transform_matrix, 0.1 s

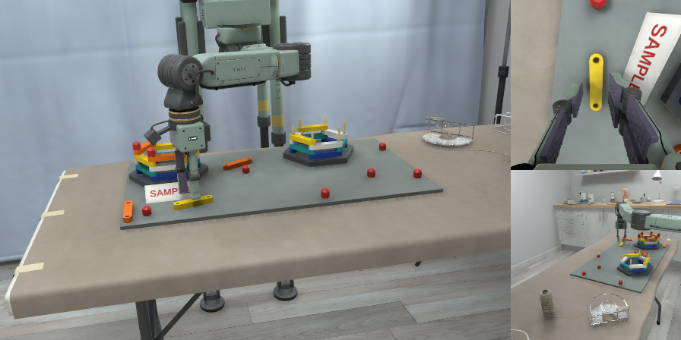R 802 -207 51, 0 0 -100, -97 -24 0, 33. Base. Camera 1828 -242 470, -92 16 -36, 18 98 -4
matrix: 0.239 -0.971 0.002 0.802 -0.971 -0.239 0.002 -0.207 -0.001 -0.002 -1.000 0.051; gripper: 0.033
base: 0.000 0.000 0.000

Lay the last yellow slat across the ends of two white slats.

matrix: 0.240 -0.971 0.001 0.801 -0.971 -0.240 0.002 -0.206 -0.001 -0.002 -1.000 0.037
